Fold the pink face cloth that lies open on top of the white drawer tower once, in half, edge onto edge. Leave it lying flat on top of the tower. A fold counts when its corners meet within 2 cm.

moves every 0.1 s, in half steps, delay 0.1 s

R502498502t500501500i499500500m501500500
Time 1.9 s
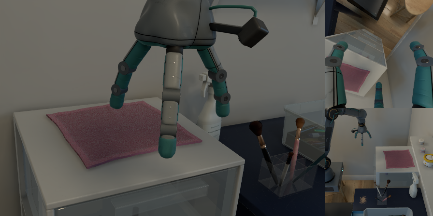C521 R509537355500600500412500453142t500418647i571541647m429541647e578443335

R502500508500492500500t500512500i490494500m510494500
R500504520502478500500
R497510535502468500500t500510499i491495499m509495499
R496516550502460500500t500507499i491495499m509495499
R494520559502458500500t500506500i490495500m510495500
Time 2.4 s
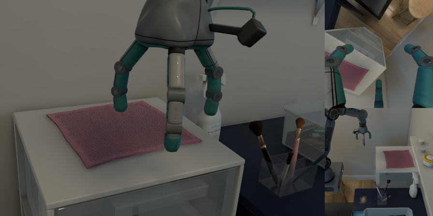C521 R508538360500600501420501440118t500433646i558533647m442533647e577444337

R495520562502458500500t500505500i490494500m510494500
R495520562502458500500t500506500i489494500m511494500
R495522562504458499500t500507500i490494500m510494500
R495522562504458499500t500508500i490494500m510494500
R495522564504458499500t500509500i490494500m510494500
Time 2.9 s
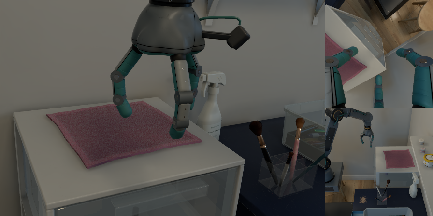C521 R507543372501600502441502419087t500443647i542524647m458524647e572447343

R495522562504458499500t500509500i490494500m510494500
R495524562502458500500t500509500i496497500m504497500
R495524562502458502500t500511500i496497500m504497500
R495526562502458502500t500512500i497498500m503498500
R497526562504458501500t500503500i493496499m507496499
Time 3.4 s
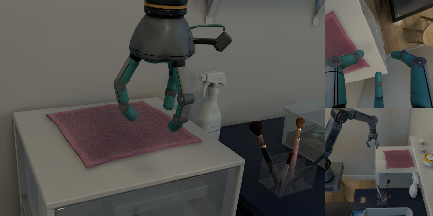C521 R505548385500600504467504406062t500459647i533519647m467519647e568451350

R497528560504458499500t500513497i480489494m520489494
R497528560504458499500t500506499i493497498m507497498
R496530558504458499500t500501500i505503501m495503501
R496530558502458500500t500496502i511506503m489506503
R496534558502458500500
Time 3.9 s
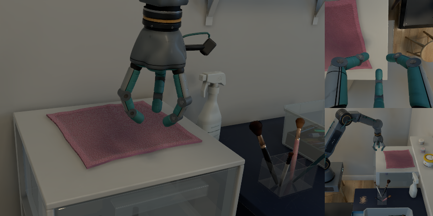C521 R504554397499600506497506400051t500465646i528516646m472516646e564456357

R496534556502458500500
R495538554504458501500
R497540552504458501500
R496544550504458501500
R499542541504458499500
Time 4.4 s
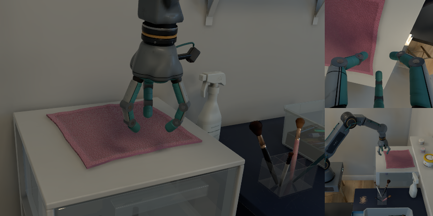C521 R503563408497600507526507404056t500464647i531518646m469518646e561462364

R498536531504458499500
R500526518502466500500
hold
R503504503500490500500
R502500500
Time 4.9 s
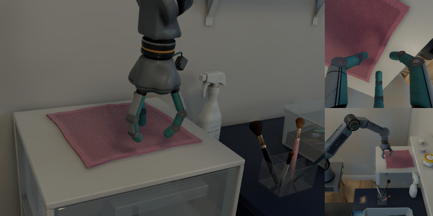C521 R502568413496600507546508412056t500464647i531518646m469518646e559465367

hold
hold
R502498500
hold
R504496499
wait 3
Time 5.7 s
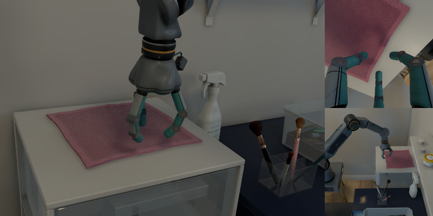C521 R502568412496600507546508412056t500464647i531518646m469518646e559465367

R502500502
R500518500500496500500
R496536501500492500500
R496542501
R498536500
R500530500500498502500
R502524500
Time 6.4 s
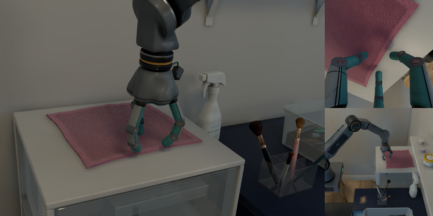C521 R502574413496600507549508413056t500464647i531518646m469518646e557469369

R502516500
hold
R502502500
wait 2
Rt500506499i496498500m504498500
hold
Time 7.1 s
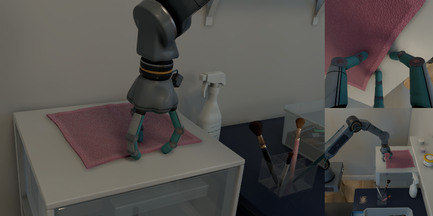C521 R502577413495600507550509414056t500464647i531517646m469517646e556469369

Rt500505500
Rt500504500i496498500m504498500
Rt500504500
Rt500505500i497498500m504498500
Rt500504500i497498500
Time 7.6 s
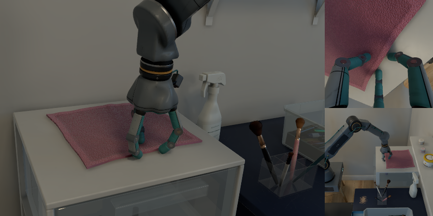C521 R502577413495600507550509414042t500472646i526515646m474515646e556469369

Rt500504500i497498500m503498500
Rt500505500i497499500m503498500
Ri497499500m503498500
Rt500505500i497499501m503498501
Rt500505500i500500501m503498501
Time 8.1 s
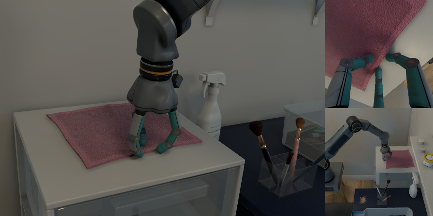C521 R502577413495600507550509414032t500479647i522513646m478512646e556469369

Rt500505500i502501500m504498500
Rt500505500i502501500m505498500
Rt500505500m505498500
Rt500505500m504498500
Rt500505500m504497500
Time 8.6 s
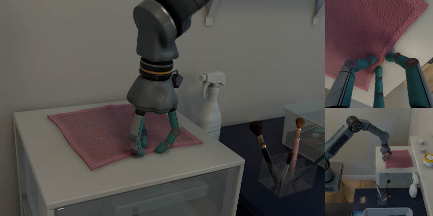C521 R501577413495600507550509414023t500486647i522513646m484509647e556469369

Rt500505500m504497500
Rt500506500m504497500
Rt500506500m505497500
R502502500t500506500m505497500
Rt500501499m505497499
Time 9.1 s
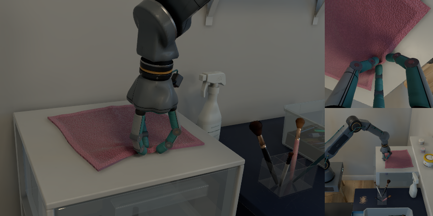C521 R501577413495600508550509414016t500492648i523513646m489507648e556469369

Rm506496499
Rt500510495i493496497m510494494
Rt500522488i479488489m523486483
Rt500531480i468482479m533480470
Rt500531477i472484480m535477466
Ri477486482
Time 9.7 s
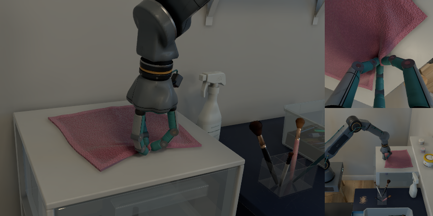C521 R501577413495600508550509414004t500496646i511507641m492508647e556469369

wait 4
R504504499
hold
hold
R501482504504500501500
R498460509509500504500
R491442516511500506500
R487438523512500508500
R480442533514500507500
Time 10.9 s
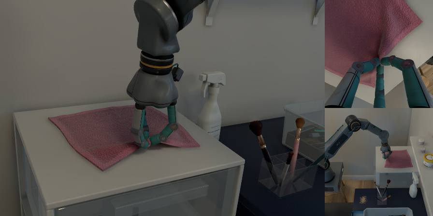C521 R500571414493599512549514414004t500496646i511507641m492509647e558466367

R476448542514500507500
R470454549514500507500
R467460556514500507500
R462468563514500509500
R461474566514500509500
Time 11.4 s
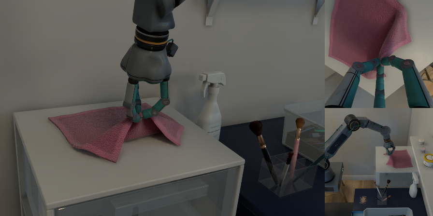C521 R494562424488597521548524416004t500496646i511507641m492509647e558467369

R459484568514500509500
R459492568514500507500
R461500566514500507500
R462508563514500509500
R466518559514500509500
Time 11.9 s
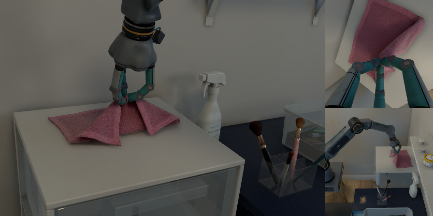C521 R486560438483594530547534419003t500496646i511507641m492509647e554475374

R469526554514500509500
R473534545514500509500
R479540535514500509500
R485546526514500509500
R491546516514500507500
